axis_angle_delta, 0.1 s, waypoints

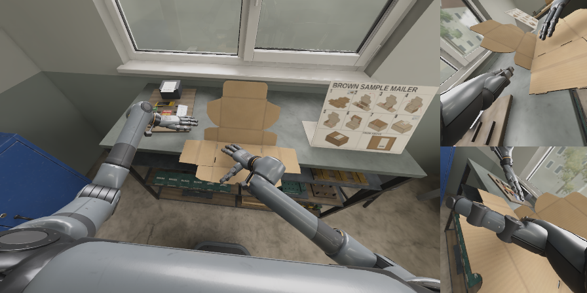R 467 -34 869, 16 11 -98, 79 58 20, 96, tips 124 8 42, 33 138 101, 6 146 107, -21 138 103. L 633 262 877, 11 -18 -98, -51 83 -20, 28, tips 58 -103 74, 33 -143 96, 6 -153 101, -22 -144 97. Base. Head 5 52. Camera 125 7 1444, 61 5 -79, 9 -100 0

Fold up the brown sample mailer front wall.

right position: 0.9 -0.7 0.8; rotation: -0.20 0.16 0.97 6.3; gripper: 9.3; thumb: -3.1 -1.8 5.3; index: -0.4 -4.3 2.3; middle: 0.0 -5.1 1.7; ring: 0.4 -4.3 1.8
left position: -3.2 -0.2 0.0; rotation: 0.39 0.04 0.92 0.7; gripper: 2.9; thumb: 0.0 0.0 0.0; index: 0.0 0.1 0.0; ring: 0.0 0.1 0.0
base: 0.0 0.0 0.0
